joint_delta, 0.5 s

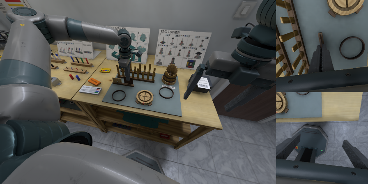R joints 108 35 -75 130 -62 99 -81, 399 -129 244, 0 0 -100, 0 -100 0, 128. L joints 112 49 -116 111 100 -77 -23, 565 282 86, 0 0 -100, -99 -15 0, 3. Torso joints 599. Base. Camera 128 30 521, 60 24 -76, 37 -93 0

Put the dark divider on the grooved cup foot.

R500501500500500501499500 L530444592559565459117497 B500500500
